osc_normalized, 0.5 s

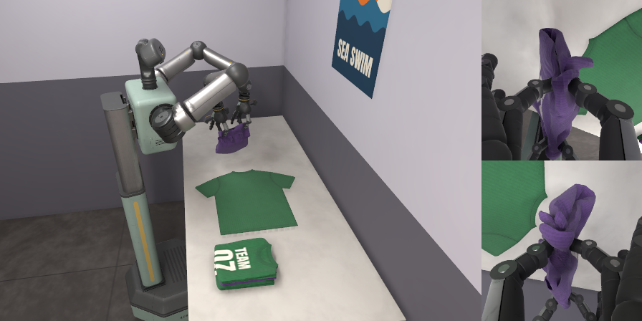R 412 70 1051, 16 7 -98, -25 97 3, 9, tips 0 -15 144, 23 88 141, 0 12 145, -23 78 145. L 546 99 1052, -5 -2 -100, 25 -97 1, 7, tips 0 15 144, 23 -78 145, 0 -10 145, -23 -78 145. Base. Camera -151 -1500 1939, 33 77 -54, 92 -40 -1

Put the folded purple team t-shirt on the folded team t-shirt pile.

[-0.043, -0.200, 0.002, 0.002, -0.002, 0.403, 1.00, 0.000, 0.006, 0.000, 0.000, 0.000, 0.000, 0.000, 0.000, 0.000, 0.000, 0.000, 0.000, -0.121, -0.007, 0.004, 0.003, 0.007, 0.403, 1.00, 0.000, 0.000, 0.000, 0.000, 0.000, 0.000, 0.000, 0.000, 0.000, 0.000, 0.000, 0.000, 0.000, 0.000, 0.000]
